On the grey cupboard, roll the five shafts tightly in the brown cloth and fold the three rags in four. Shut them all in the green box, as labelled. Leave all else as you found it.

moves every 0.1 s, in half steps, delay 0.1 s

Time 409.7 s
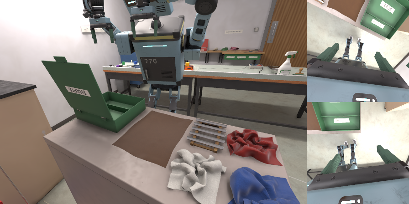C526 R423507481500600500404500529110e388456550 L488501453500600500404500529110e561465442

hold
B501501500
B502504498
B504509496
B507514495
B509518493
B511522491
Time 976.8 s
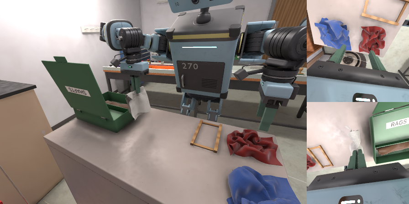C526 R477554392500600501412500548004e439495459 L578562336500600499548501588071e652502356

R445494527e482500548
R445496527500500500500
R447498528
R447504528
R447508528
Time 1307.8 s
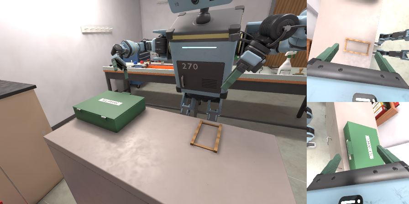C526 R445556473525561425465433434110e483520571 L564545374450586513547514587110e668505364

done
